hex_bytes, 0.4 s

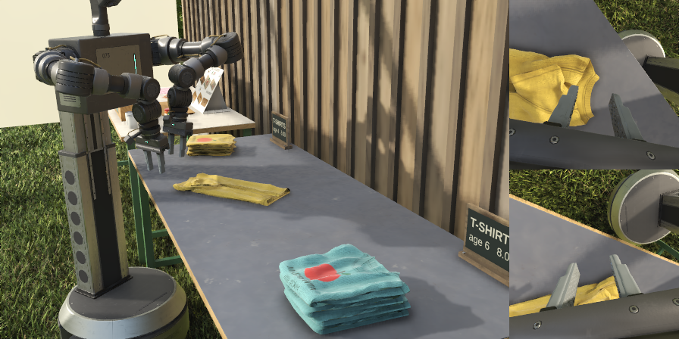R -355 539 1820, 3 99 15, -83 -5 55, 44. L -312 537 2014, -12 99 -9, -82 -5 57, 44. Base. Camera 673, -1 29 96, 100 3 0

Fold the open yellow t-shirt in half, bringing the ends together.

80D8028018008008009A18017FE807800800800991890808979
